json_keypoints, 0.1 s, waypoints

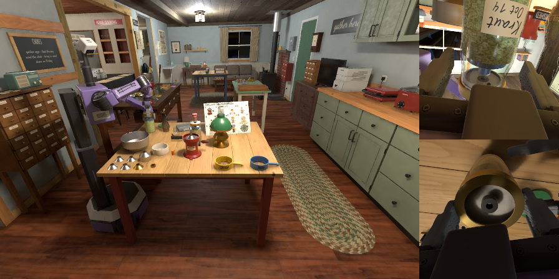R 456 53 185, -8 3 -100, 37 93 0, 89. L 474 101 120, -34 -92 -18, 94 -34 0, 94. Base. Camera -140 -1699 730, 54 72 -43, 79 -61 -2
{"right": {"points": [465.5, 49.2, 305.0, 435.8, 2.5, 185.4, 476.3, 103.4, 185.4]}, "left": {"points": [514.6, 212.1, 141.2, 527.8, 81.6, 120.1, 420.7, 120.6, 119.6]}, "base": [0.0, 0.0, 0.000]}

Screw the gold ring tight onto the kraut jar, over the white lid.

{"right": {"points": [459.5, 51.6, 299.5, 438.3, 10.3, 179.5, 472.8, 96.3, 179.6]}, "left": {"points": [515.1, 212.0, 142.9, 527.5, 81.7, 120.0, 420.6, 121.4, 119.9]}}
